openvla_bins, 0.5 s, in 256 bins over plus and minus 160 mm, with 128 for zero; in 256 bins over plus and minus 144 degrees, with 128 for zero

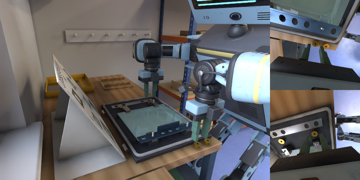R 74 21 823, -1 94 35, 91 -14 39, 31. L 208 145 545, -2 94 33, 90 -13 41, 30. Base. Camera 372, 1 -94 -35

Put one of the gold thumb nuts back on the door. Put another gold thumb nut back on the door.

126 155 138 128 128 128 71 127 153 140 129 128 128 71 128 128 128
